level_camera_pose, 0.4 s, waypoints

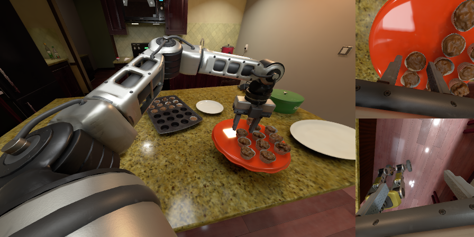R 429 44 -188, 0 100 0, 65 0 -76, 110. L 253 297 353, 0 100 1, 97 1 -24, 49. Base. Head 49 35. Camera 440, 0 58 81, 100 0 0
R607511203500600500565500424110 L563574338500600501597501476049 B500500500 E500500

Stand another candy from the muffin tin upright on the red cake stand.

L551567348500600500597500476049 E499500
